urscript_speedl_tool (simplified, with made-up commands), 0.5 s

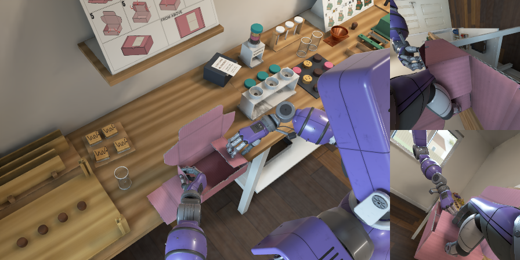R 179 1036 647, -44 87 -22, -77 -49 -40, 45, tips 15 17 124, 21 77 125, 4 76 125, -12 77 121. L -15 1082 577, -54 43 72, -82 -9 -56, 0, tips 14 -35 124, 21 -47 125, 3 -46 124, -12 -46 121. Base. Camera 1121, 2 81 59, 100 -2 0

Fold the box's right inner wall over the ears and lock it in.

right: speedl(in_tool([0.000, -0.001, 0.036, 0.68, 0.05, -0.16]), a=5)
right: rq_move(137)
right: set_thumb([0.000, 0.000, 0.000])
right: set_index([0.000, 0.000, 0.000])
right: set_middle([0.000, 0.000, 0.000])
right: set_ring([0.000, 0.000, 0.000])
left: speedl(in_tool([0.000, 0.000, 0.000, 0.00, 0.00, 0.00]), a=5)
left: rq_move(255)
left: set_thumb([-0.001, 0.000, 0.002])
left: set_index([-0.002, 0.002, -0.002])
left: set_middle([0.000, 0.000, 0.000])
left: set_ring([0.000, 0.000, 0.000])
set_base([0.000, 0.000, 0.000])
